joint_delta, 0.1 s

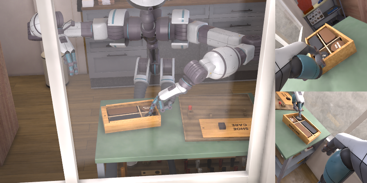R joints 121 82 -59 122 100 -76 7, 601 -350 206, -1 0 -100, 82 57 -1, 119, tips 21 -14 152, 30 130 154, 6 130 155. L joints 129 53 -91 97 114 -58 -37, 771 164 54, 1 -4 -100, -27 96 -4, 0, tips 44 -96 117, 41 -136 150, 7 -50 80. Torso joints 286. Camera 2318 293 1002, -87 -15 -47, -15 99 -4

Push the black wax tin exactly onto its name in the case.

Rt500500500i500500500m500500500 L499500500500500501499500t501500500i500500500m500500500
